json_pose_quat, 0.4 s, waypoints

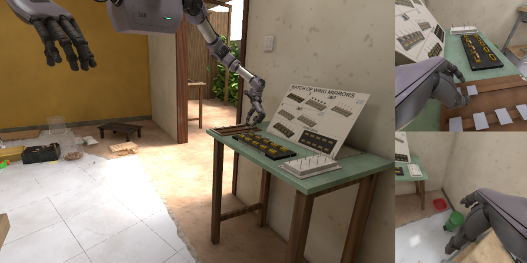R 454 -447 374, -8 16 -98, 93 37 -1, 96, tips 15 -12 123, 26 105 124, 5 106 125, -16 106 122, -40 102 103. L 244 506 26, -15 -51 -85, -99 13 9, 20, tips 15 -22 124, 23 -71 126, 5 -44 74, -11 -40 66, -27 -38 59. Base. Camera 1013 -576 384, -72 63 -30, 66 75 1
{"right": {"position": [0.454, -0.447, 0.374], "rotation": [0.079, -0.558, -0.825, -0.046], "gripper": 0.096, "thumb": [0.015, -0.012, 0.123], "index": [0.026, 0.105, 0.124], "middle": [0.005, 0.106, 0.125], "ring": [-0.016, 0.106, 0.122], "little": [-0.040, 0.102, 0.103]}, "left": {"position": [0.244, 0.506, 0.026], "rotation": [0.236, 0.642, -0.714, 0.146], "gripper": 0.020, "thumb": [0.015, -0.022, 0.124], "index": [0.023, -0.071, 0.126], "middle": [0.005, -0.044, 0.074], "ring": [-0.011, -0.040, 0.066], "little": [-0.027, -0.038, 0.059]}, "base": [0.000, 0.000, 0.000]}

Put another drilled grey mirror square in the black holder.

{"right": {"position": [0.454, -0.448, 0.374]}, "left": {"position": [0.241, 0.493, 0.006], "rotation": [0.236, 0.643, -0.714, 0.145], "gripper": 0.011, "thumb": [0.015, -0.027, 0.124], "index": [0.022, -0.064, 0.125], "middle": [0.005, -0.043, 0.074], "ring": [-0.011, -0.040, 0.067]}}
